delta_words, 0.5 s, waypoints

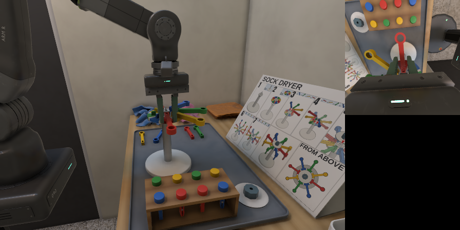R -20 192 478, 0 100 0, -99 0 -16, 25. Base. Camera 396, -1 36 93, 100 4 0

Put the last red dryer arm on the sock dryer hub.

R up 25 away 5 ccw 1 B500500500
